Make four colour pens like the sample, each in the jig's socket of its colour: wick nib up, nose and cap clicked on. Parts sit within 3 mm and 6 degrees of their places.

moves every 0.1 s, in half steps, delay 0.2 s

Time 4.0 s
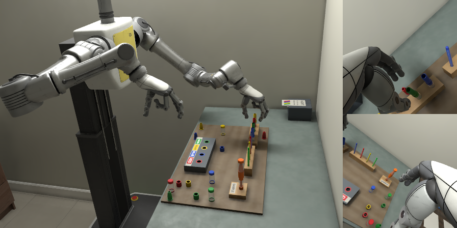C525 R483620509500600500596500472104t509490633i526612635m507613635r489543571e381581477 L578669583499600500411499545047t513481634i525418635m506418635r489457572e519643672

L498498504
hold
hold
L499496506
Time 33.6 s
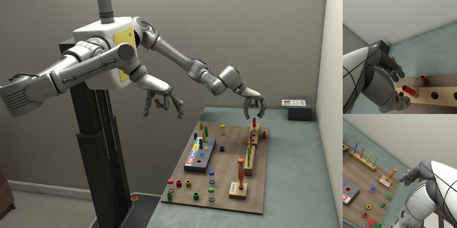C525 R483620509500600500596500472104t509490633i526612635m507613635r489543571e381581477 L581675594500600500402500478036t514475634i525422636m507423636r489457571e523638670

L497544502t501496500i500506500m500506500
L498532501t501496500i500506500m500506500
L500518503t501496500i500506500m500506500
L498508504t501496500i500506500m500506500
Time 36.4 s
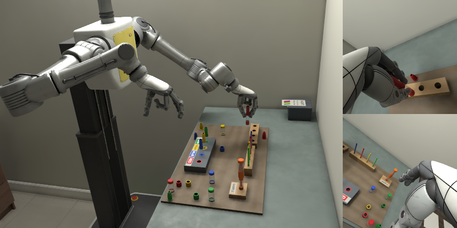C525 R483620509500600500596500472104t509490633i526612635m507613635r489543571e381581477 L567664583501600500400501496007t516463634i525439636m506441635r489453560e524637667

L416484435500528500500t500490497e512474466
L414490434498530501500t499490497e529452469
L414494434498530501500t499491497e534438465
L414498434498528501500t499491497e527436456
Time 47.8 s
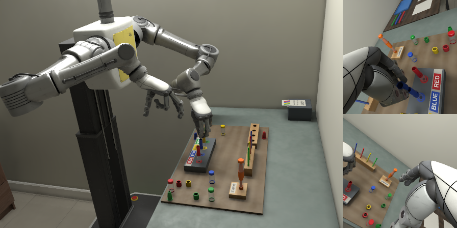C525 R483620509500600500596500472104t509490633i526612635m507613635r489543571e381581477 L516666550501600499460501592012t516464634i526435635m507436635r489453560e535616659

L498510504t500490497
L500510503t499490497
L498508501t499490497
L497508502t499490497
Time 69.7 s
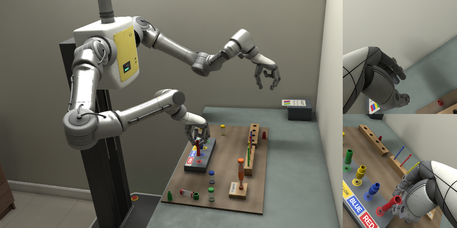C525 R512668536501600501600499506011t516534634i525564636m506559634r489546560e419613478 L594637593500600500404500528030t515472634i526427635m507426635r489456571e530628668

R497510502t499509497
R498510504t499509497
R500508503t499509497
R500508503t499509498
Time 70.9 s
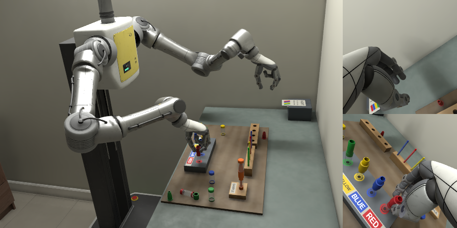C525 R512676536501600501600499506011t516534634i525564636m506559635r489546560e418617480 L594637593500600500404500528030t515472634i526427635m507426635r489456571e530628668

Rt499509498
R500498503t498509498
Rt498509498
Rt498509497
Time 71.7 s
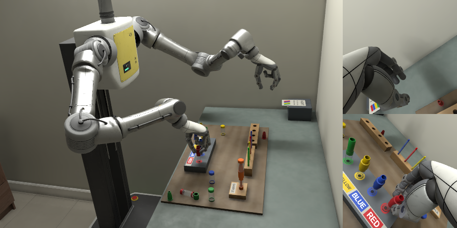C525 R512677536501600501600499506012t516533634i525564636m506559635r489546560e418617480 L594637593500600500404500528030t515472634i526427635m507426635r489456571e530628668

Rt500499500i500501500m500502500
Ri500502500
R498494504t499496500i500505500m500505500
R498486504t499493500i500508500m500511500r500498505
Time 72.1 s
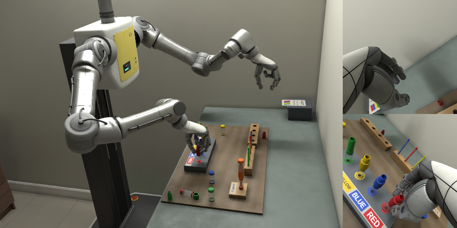C525 R512677536501600501600499506016t515532634i525566636m506561635r489546560e418617480 L594637593500600500404500528030t515472634i526427635m507426635r489456571e530628668

R500476503t499495500m500511500r500499506
R498464501t500498500r500499506
R498460501t500501500r500499506
R500466503
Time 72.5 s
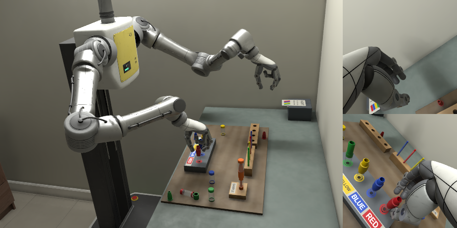C525 R512672536501600501600499506031t515526634i525573636m506573635r489545566e419615479 L594637593500600500404500528030t515472634i526427635m507426635r489456571e530628668

R500480503r500499503e506500501
hold
R497496502r500500501
Rr500500501
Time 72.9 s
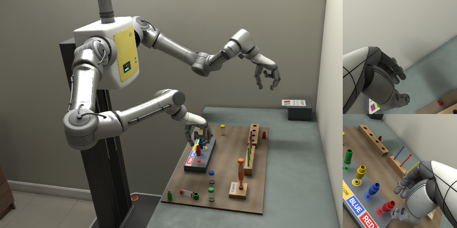C525 R512668536501600501600499506030t515527634i525574636m506573635r489544570e419613478 L594637593500600500404500528030t515472634i526427635m507426635r489456571e530628668

hold
Ri500501500
Rt499493501i499510502m500492494
Rt497480502i496524502m499477477
Rt495469499i496532499m500476461
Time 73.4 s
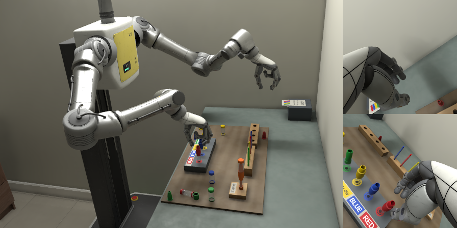C525 R512668536501600501600499506032t514526635i525577636m506571634r489544571e419613478 L594637593500600500404500528030t515472634i526427635m507426635r489456571e530628668

Rt495471497i494527496m500486460
Rt497481497i497515497m501496471
Ri496506498m501500486
Rm500499494
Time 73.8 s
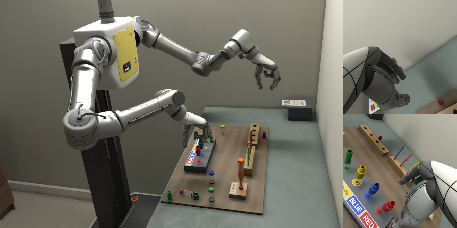C525 R512668536501600501600499506071t509492634i519611635m506548587r489544571e419613478 L594637593500600500404500528030t515472634i526427635m507426635r489456571e530628668

Rm500500497
R497500500497498500500t501504501i499492501
R494500492496494498500t501508501i499489501
R490502483495490496500t502510501i500488501
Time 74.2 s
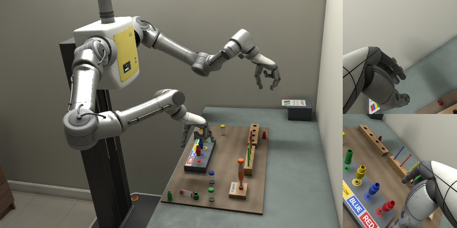C525 R512668536501600500600499507072t509491633i517610635m506547580r489544571e419613478 L594637593500600500404500528030t515472634i526427635m507426635r489456571e530628668

R487506472491484494500t502510500i500490500
R484508467490478493500t502509500i500489500
R481510464488474494500t502510500i500489500
R483510463487474492500t502510500i500489500e482444486
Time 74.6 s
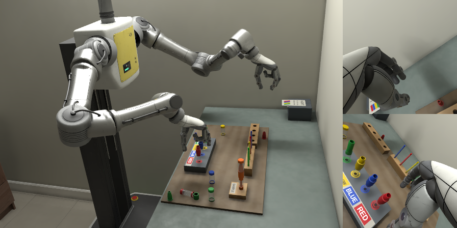C525 R510669530505600494598496519051t511504634i516594635m506547580r489544571e413607476 L594637593500600500404500528030t515472634i526427635m507426635r489456571e530628668

R484510465487474492500t502510500i500490500e488434484
R484512465487474492500t502510500i500489500e495432486
R484514467489472491500t502509500i500494500e509424489
R484514467487472492500t501508500i499495500e530410490
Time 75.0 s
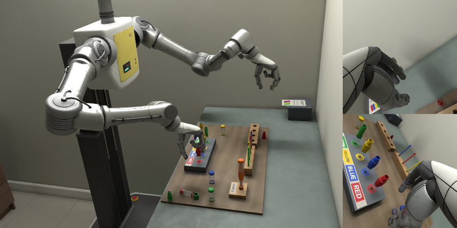C525 R507672521513598486592493539032t513516634i517581635m506547580r489544571e410593473 L594637593500600500404500528030t515472634i526427635m507426635r489456571e530628668

R482512466487474492500t501507500i499496500e545404494
R483512463488474494500t499499500i500495500e547416500
R480516465488474494500t500499500i500499500e541434502
R480518465488474494500t500502500i500499500e535452504
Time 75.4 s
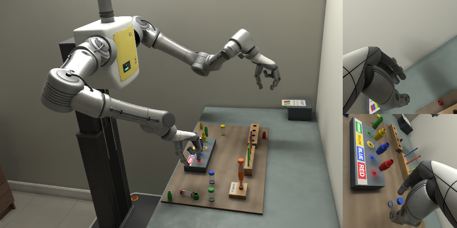C525 R504675512523595480581492558021t514524634i516575636m507547580r489544571e417573472 L594637593500600500404500528030t515472634i526427635m507426635r489456571e530628668

R479518468486474495500i500497500
R479522468486474495500t501507499i501492499m500500498r500500498
R481522467487474492500t500502500i500500499m500500501r500499500
R481522467488474494500i500503500m500500501r500500501
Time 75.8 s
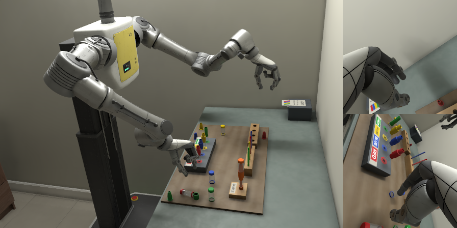C525 R501679504533592477567494574017t515526634i517572635m507547579r489544571e422565472 L594637593500600500404500528030t515472634i526427635m507426635r489456571e530628668

R482522469488476497500r500500501
R486518473489480495500
R487514479492486496500
R491508487493492498500
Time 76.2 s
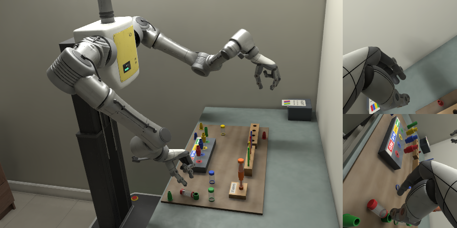C525 R498684496542588476552498585018t515527634i517575635m507547580r489543572e424565472 L594637593500600500404500528030t515472634i526427635m507426635r489456571e530628668

hold
R498498501500500500500
hold
hold
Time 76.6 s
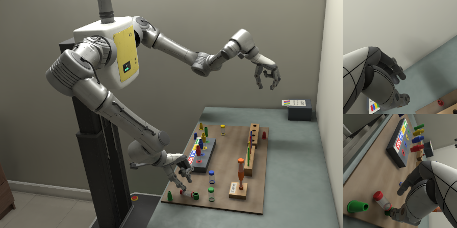C525 R497685494544587476549500587018t515527634i517575635m507547580r489543571e423566472 L594637593500600500404500528030t515472634i526427635m507426635r489456571e530628668

R498508501
R497518500
R497528502
R498536504
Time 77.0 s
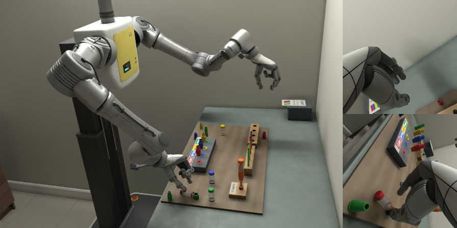C525 R497687494544587476549499587018t515527634i517575635m507547580r489543571e423568472 L594637593500600500404500528030t515472634i526427635m507426635r489456571e530628668

R497532502
R497520502
R500508503
R500500503
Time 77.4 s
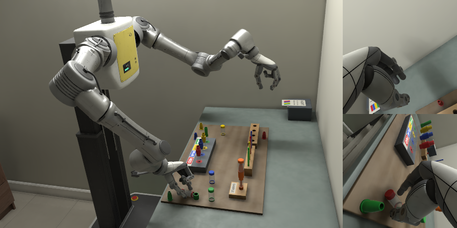C525 R496694494543587476549499587018t515527634i517575635m507547580r489543571e423574472 L594637593500600500404500528030t515472634i526427635m507426635r489456571e530628668

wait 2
Rt500503500i499499500
Rt501506500i499496500
Ri500495500
Rt501505500i500495500
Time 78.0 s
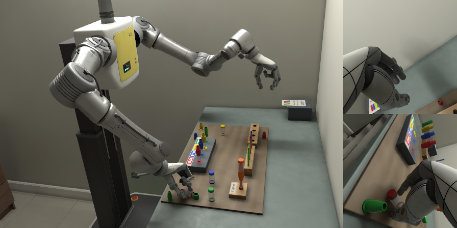C525 R497695494544587476549499587017t515528634i516574635m507547580r489543571e423575472 L594637593500600500404500528030t515472634i526427635m507426635r489456571e530628668

Rt501504500i501495500
Rt500504500i500495500
Rt500504500i500494500
Rt500503499i500496499
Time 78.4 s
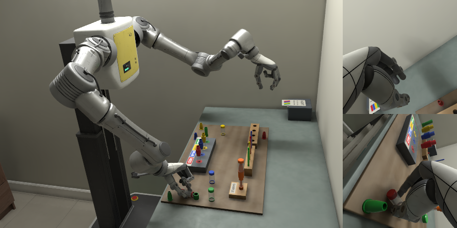C525 R497695494544587476549499587008t516534634i517569636m507547580r489543571e423575472 L594637593500600500404500528030t515472634i526427635m507426635r489456571e530628668

Rt500507497i501493497m500500497r500500497
Rt500507497
Rt501509498i501492498m500500496r500500497
Rt500509498m500500497r500500497
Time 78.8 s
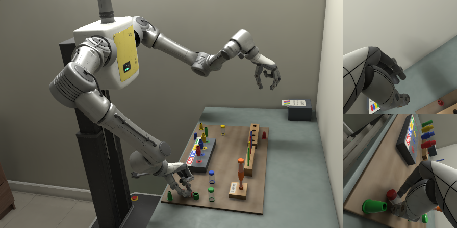C525 R497694494544587476549499587007t516534634i517567635m507547579r489543570e423575472 L594637593500600500404500528030t515472634i526427635m507426635r489456571e530628668

Rt500509498m500500497r500500497
Rt500508498m500500497r500500497
Rt500508498m500500497r500501497
hold
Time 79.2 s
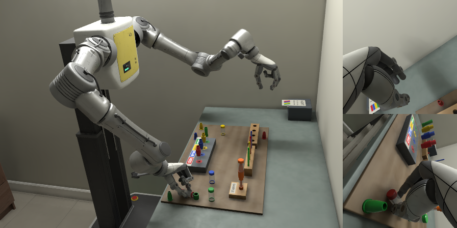C525 R497695494544587476549499587006t516535634i516567636m507548574r489543566e423575472 L594637593500600500404500528030t515472634i526427635m507426635r489456571e530628668

R500492503t500508498m500500497r500501498
R500486503
R498480504t500508498m500500497r500501498
R500478503
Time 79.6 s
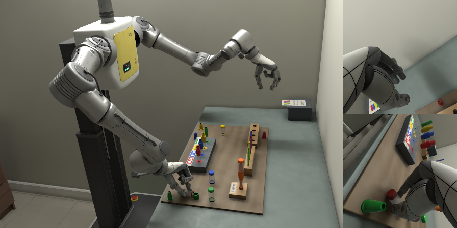C525 R497693494544587476549499587006t516535634i516567636m507548571r489545563e423574472 L594637593500600500404500528030t515472634i526427635m507426635r489456571e530628668

R498486501
R498494501
hold
Rt500508498
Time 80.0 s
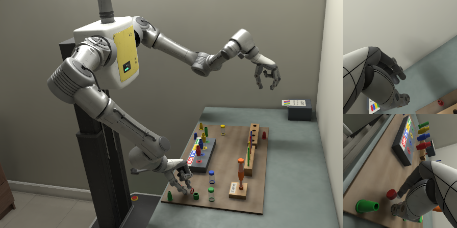C525 R497691494544587476549499587006t516535634i516567636m507548569r489545561e423571472 L594637593500600500404500528030t515472634i526427635m507426635r489456571e530628668

R500496503t500508498
R500488503501500502500t500508498
R498482504504502505500t500508498
R498482507509504513500t500508498
R497486510518506521500t500508498
R499488508522506526500t500508498
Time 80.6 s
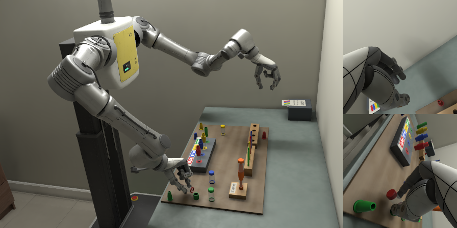C525 R496688494541589478550499587006t516535634i516567636m507548569r489545561e426567472 L594637593500600500404500528030t515472634i526427635m507426635r489456571e530628668

R499492508521506529500t500508498
R497494510521508529500t500508498i501491498
R495494511521508529500t500508498
R495496511523508528500t500508498
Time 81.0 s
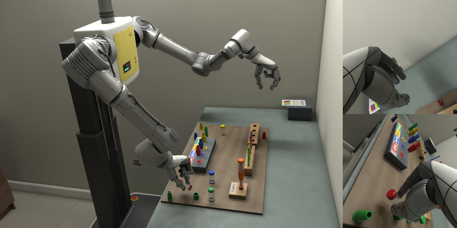C525 R495687496522597491554495584006t516535634i516567636m507548569r489545561e440559476 L594637593500600500404500528030t515472634i526427635m507426635r489456571e530628668

R497498510522508526500t500508498
R497498510520506527500t500508498
R497498510521506529500t500508498
R497500510523508528500t500508498
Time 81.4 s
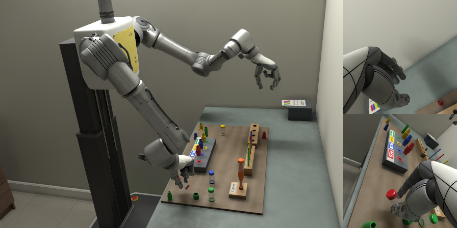C525 R494687499501600507561493579006t516535634i516567636m507548569r489545561e452558480 L594637593500600500404500528030t515472634i526427635m507426635r489456571e530628668

R496502508522508526500t500508498
R494502509522506526500t500508498
R495502511522506526500t500508498
R495502511520508527500t500508498
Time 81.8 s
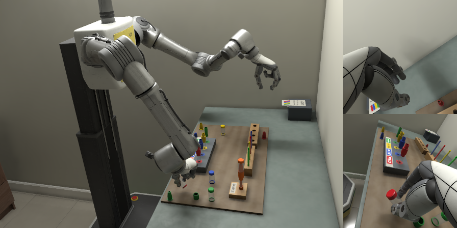C525 R492687501481595524566494575006t516535634i516567636m507548569r489545561e461563483 L594637593500600500404500528030t515472634i526427635m507426635r489456571e530628668

R495502511521508529500t500508498
R494504509523508528500t500508498
R494504509522506526500t500508498
R493506510520506525500t500508498
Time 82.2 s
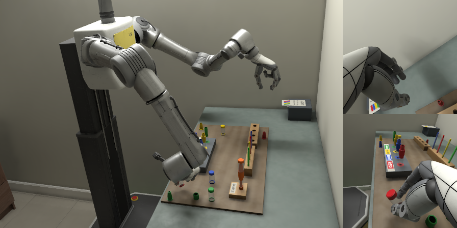C525 R491687503463584541571497570006t516535634i516567636m507548569r489545561e467572486 L594637593500600500404500528030t515472634i526427635m507426635r489456571e530628668

R494506512519508523500t499508498
R494504509516506518500t499508498
R496504508509504513500t499508498
R496510505t499508498
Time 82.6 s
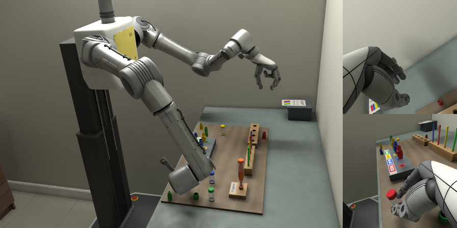C525 R489688505452568555575500566006t516535634i516567636m507548569r489545561e470582488 L594637593500600500404500528030t515472634i526427635m507426635r489456571e530628668

R498516504t499508498
R500516503t499508498
R500512503t499508498
R500506500t499508498
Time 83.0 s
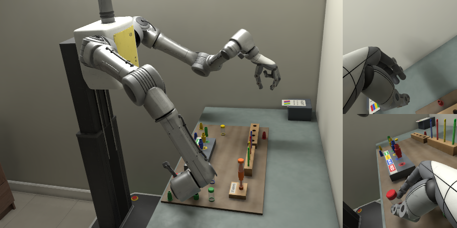C525 R489691506450565557576501565007t516534634i517566636m507548569r489545561e470587489 L594637593500600500404500528030t515472634i526427635m507426635r489456571e530628668

R500504500t499508498
R498502501t499508498
R498502501t499508498
R498502501t499508498
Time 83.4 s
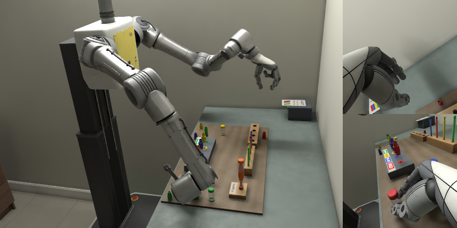C525 R490693505450565557576501565006t516534634i517566636m507548569r489545561e471588489 L594637593500600500404500528030t515472634i526427635m507426635r489456571e530628668

Rt499508498
Rt499508498
Rt499508498
R498498501t499508498
Rt499508498
Rt499508498
Rt499508498
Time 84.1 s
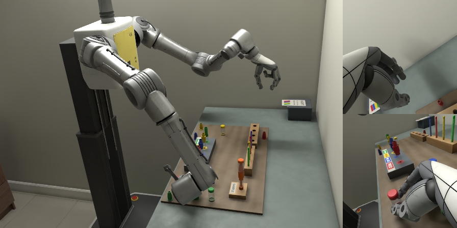C525 R490693505450565558576501565007t516534634i517566636m507548569r489545561e471588489 L594637593500600500404500528030t515472634i526427635m507426635r489456571e530628668

R500498503t499508498
Rt499508498
Rt499508498
Rt499508498
Rt499508498
R497500502t500504499i501496499
Rt500499500i500501500
hold
R498500501t500499500
Rt500499500i500501500
Rt500498500
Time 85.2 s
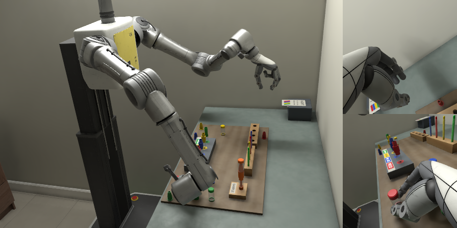C525 R490693505450565557576501565009t516533634i517568636m507548569r489545561e470589489 L594637593500600500404500528030t515472634i526427635m507426635r489456571e530628668

Rt499495500i499506500m500500501r500500501
Rt499494500i499507500m500499505r500499505
Rt499496500r500499506
Rm500500503r500499506
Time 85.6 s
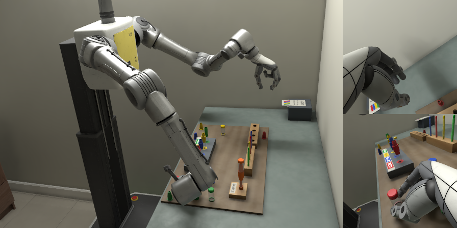C525 R490693505450565557576501565014t515529634i516571636m507548570r489545562e470589489 L594637593500600500404500528030t515472634i526427635m507426635r489456571e530628668

Rm500499504r500499505
Rm500499504
Rm500499504
Rr500500501
